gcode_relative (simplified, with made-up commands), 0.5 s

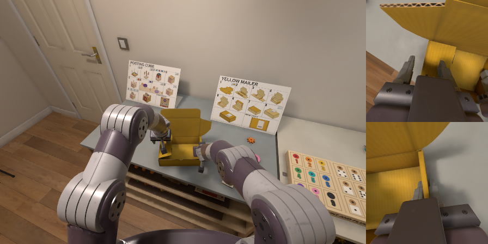R 569 -109 29, 63 -5 -78, 1 -100 7, 15. L 570 111 110, 37 11 -92, 6 -99 -10, 58. Base. Camera 24 -1 775, 72 -1 -69, -1 -100 0

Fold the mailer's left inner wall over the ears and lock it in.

T1 G91 G1 X0.0 Y0.0 Z0.0 A0.0 B0.0 C0.0 S11.8
T2 G91 G1 X1.4 Y-7.4 Z-52.0 A1.4 B-11.9 C-3.4 S50.4
